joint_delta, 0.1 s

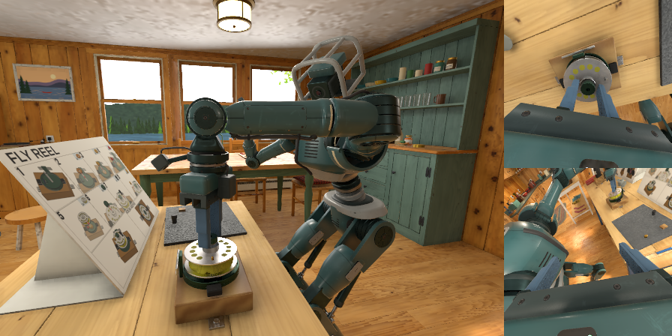R joints 44 44 6 128 -54 93 2, 290 -157 287, -4 90 -43, 97 -7 -23, 110. L joints 112 56 -115 68 -76 89 -22, 526 452 106, 0 -1 -100, -51 -86 0, 33. Torso joints 274. Base. Camera 547 861 305, -23 -96 -18, -97 23 1

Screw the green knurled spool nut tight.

L502501497503499499775500 B500500500
